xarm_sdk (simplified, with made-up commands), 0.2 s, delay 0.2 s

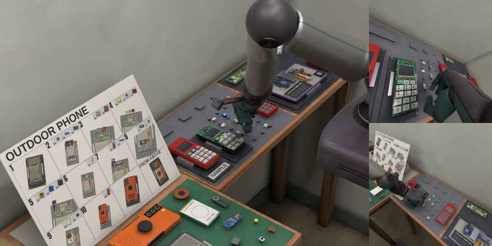R 443 4 46, -8 -11 -99, 81 -59 0, 5, tips 18 32 106, 18 62 109, 7 43 74, -10 40 66, -21 39 60. Base. Camera -335 1189 1071, 52 -62 -58, -78 -63 -2
arm.set_servo_cartesian([442.9, 4.1, 45.8, -180.0, 7.5, 53.8])
arm.set_gripper_position(45)
arm.move_thumb(17.9, 32.4, 106.2)
arm.move_index(17.8, 62.0, 109.3)
arm.move_middle(6.6, 43.1, 73.9)
arm.move_ring(-9.8, 40.0, 66.3)
arm.move_little(-21.0, 38.8, 60.1)
base.move(0.0, 0.0, 0.0)

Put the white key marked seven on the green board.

arm.set_servo_cartesian([486.4, -33.0, 37.5, -180.5, 17.0, 11.7])
arm.set_gripper_position(47)
arm.move_thumb(17.9, 32.5, 106.2)
arm.move_index(17.9, 62.0, 109.0)
arm.move_middle(6.6, 43.3, 73.9)
arm.move_ring(-9.9, 40.3, 65.8)
arm.move_little(-20.8, 38.7, 60.1)
base.move(0.2, 0.0, 0.0)
